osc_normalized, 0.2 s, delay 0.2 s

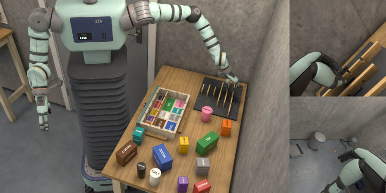R 426 -192 265, 0 0 -100, 100 0 0, 81, tips 13 -10 103, 18 89 104, 3 90 105. L 92 751 90, 0 -1 -100, -44 -90 1, 13, tips 13 -26 105, 18 -52 106, 4 -52 105. Base. Camera 1251 150 1136, -73 6 -68, 8 100 1

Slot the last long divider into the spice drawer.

[0.002, -0.001, -0.001, 0.000, 0.000, 0.000, -1.00, 0.000, 0.000, 0.000, 0.000, 0.000, 0.000, 0.000, 0.000, 0.000, -0.002, 0.025, -0.032, 0.000, 0.000, 0.000, 0.67, 0.000, 0.000, 0.000, 0.000, 0.000, 0.000, 0.000, 0.000, 0.000, 0.000, 0.000, 0.000]
